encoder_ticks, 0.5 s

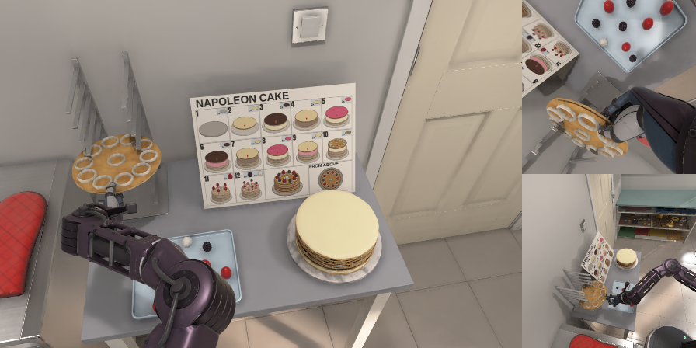R joints 102 20 -109 88 50 -52 -103, 671 2 1030, 98 21 -3, -3 -1 -100, 5, tips 12 30 104, 20 47 105, 5 47 105, -8 34 50, -18 33 45. Torso joints 630. Base. Camera 140 -344 1721, 65 4 -76, 5 -100 -1
3208,2272,807,3050,2622,1455,878,5,12,30,104,20,47,105,5,47,105,-8,34,50,-18,33,45,630,0,0,2048

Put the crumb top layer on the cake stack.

3248,2399,821,3391,2446,1286,1068,0,13,40,101,19,43,104,5,43,103,-9,35,48,-18,34,44,630,0,0,2048
